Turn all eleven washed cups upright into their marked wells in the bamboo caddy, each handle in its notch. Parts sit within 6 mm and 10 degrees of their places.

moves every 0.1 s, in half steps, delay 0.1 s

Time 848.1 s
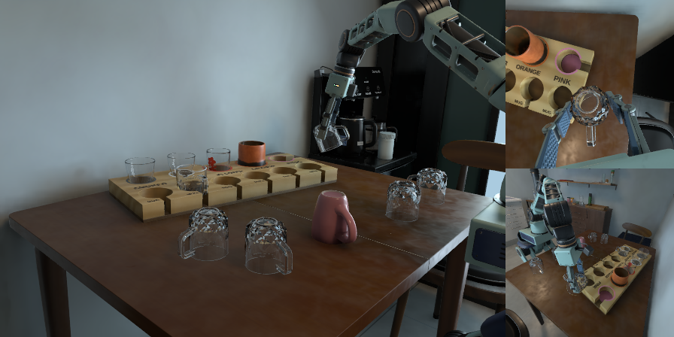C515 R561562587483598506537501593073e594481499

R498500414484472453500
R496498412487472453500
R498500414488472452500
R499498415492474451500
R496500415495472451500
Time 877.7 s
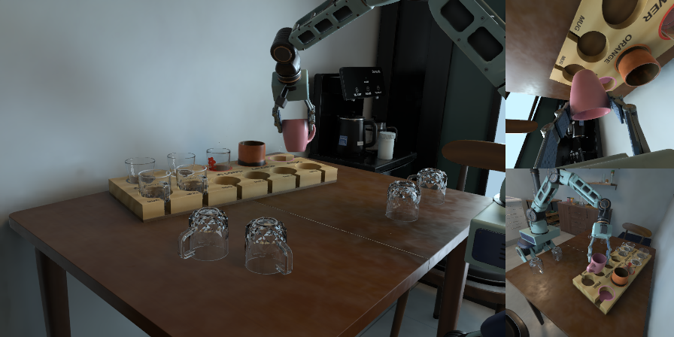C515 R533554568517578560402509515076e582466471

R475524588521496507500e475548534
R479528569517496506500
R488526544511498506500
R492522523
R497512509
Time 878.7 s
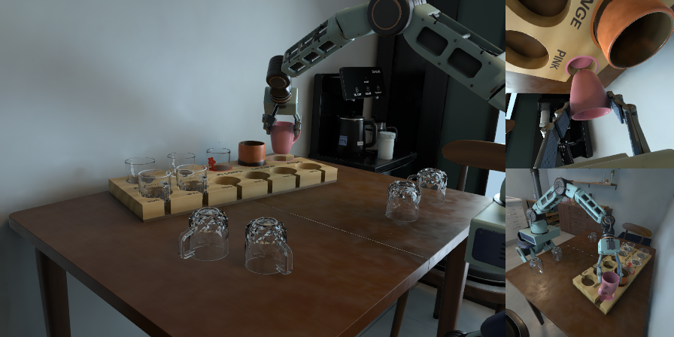C515 R526562591510567574401500513076e574480480

hold
R499504499497500500500
R499510499
R500518497496500499500
R499524496496500499500
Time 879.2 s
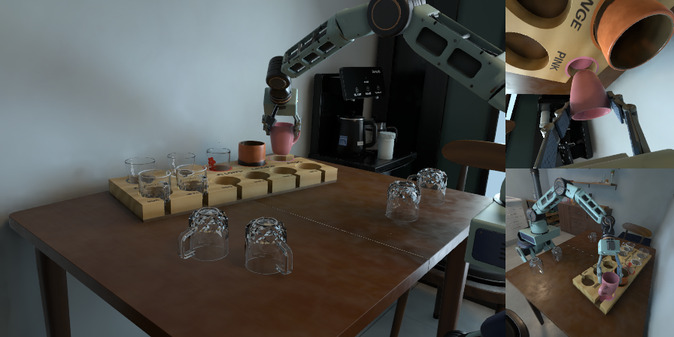C515 R526563591510568573401500513076e574481480

R500528497497500500500
R499530499
R499530499
R499528499
R501522499
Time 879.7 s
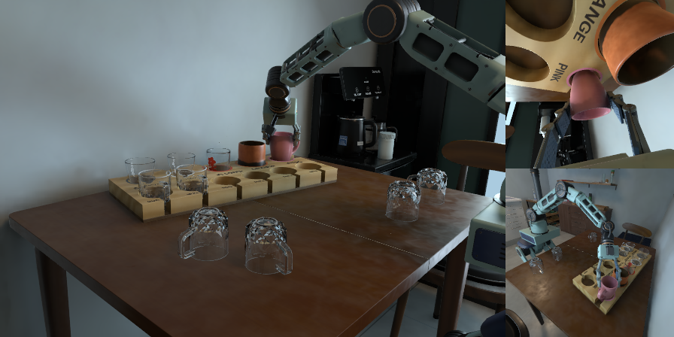C515 R526571591510569571401501513076e572484482

R501516499
R500512500
R500506500
R500502500
hold
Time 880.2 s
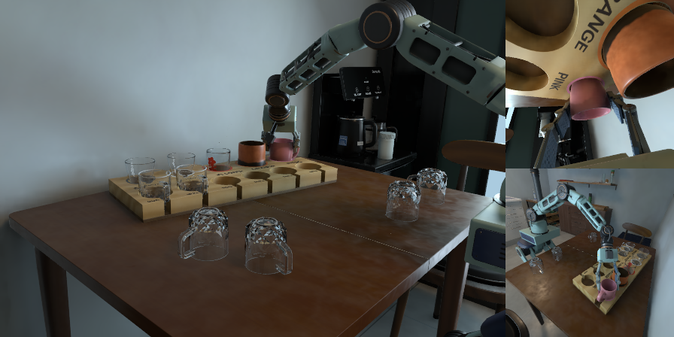C515 R526576591510569572401501513076e571486482

hold
R500502500499500499511
hold
R500500500500500500500
hold
R500494497
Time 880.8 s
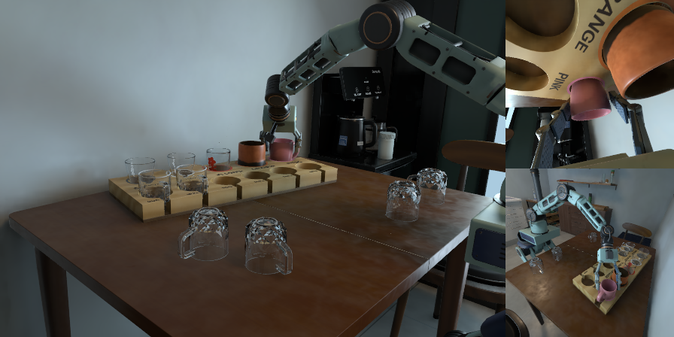C515 R526576591510570571401501513087e571487482

R499486490
R500470480499500501500
R504454467496498501500
R522452457487496502500
R550466449476492502500
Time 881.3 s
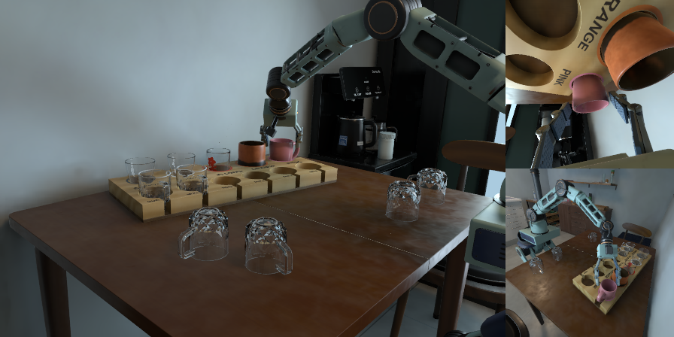C515 R526570587509570570401501512087e573481479

R579482446463488503519
R596494443453484502500
R607500440449482500500
R610504437446480500500
R608502435446480498500
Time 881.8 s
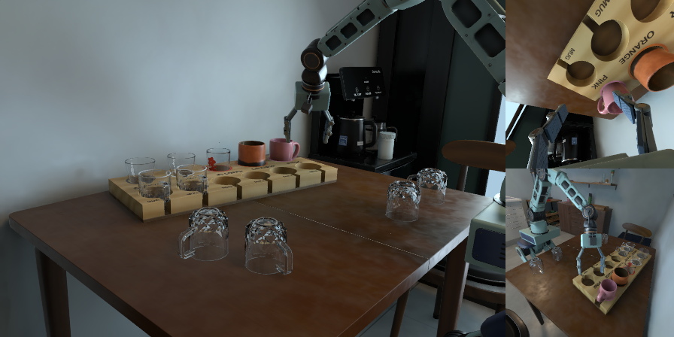C515 R547565571501590544400501500106e598462481

R608502438446480495500e585492533
R607502440446482495500
R611502438445482493500
R608502438448482491500
R610502437448482488500
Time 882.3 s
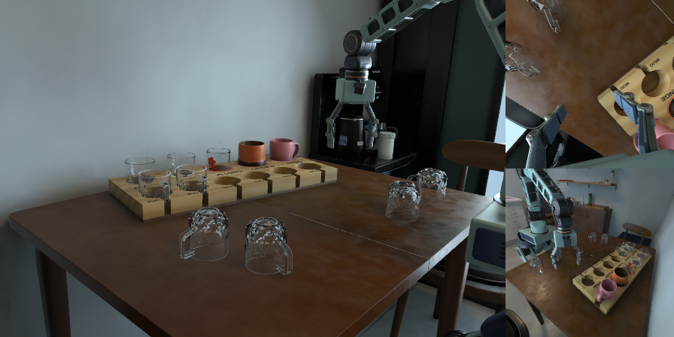C515 R577565554501600498402500481106e619458488

R611500438448482485500
R610500440449480483500
R608502441450480482500
R607506443452482481500
R593512451459486482500e516534535
